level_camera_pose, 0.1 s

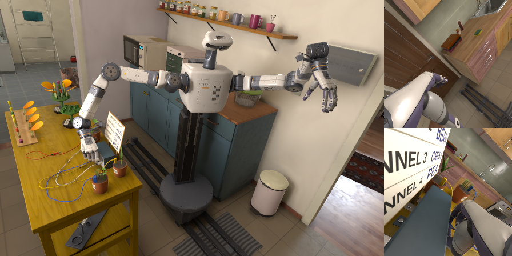R -423 828 972, 14 98 -14, 55 -19 -81, 0, tips 17 36 105, 19 56 108, 6 45 64, -10 43 56, -22 41 51. L 574 323 896, 0 100 0, -33 0 95, 96, tips 15 12 123, 21 -106 124, 4 -106 125, -13 -107 122, -28 -104 102. Base. Camera 857, 6 49 87, 99 -12 0
R394707493514598486555481419000t500500500i500500500m500500500r500500500l500500500 L644581474500600500467500595096t500500500i500500500m500500500r500500500l500500500 B500500500

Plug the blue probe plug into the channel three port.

R397707495514598486556481419000t503515492i503484490m500500499l501499501
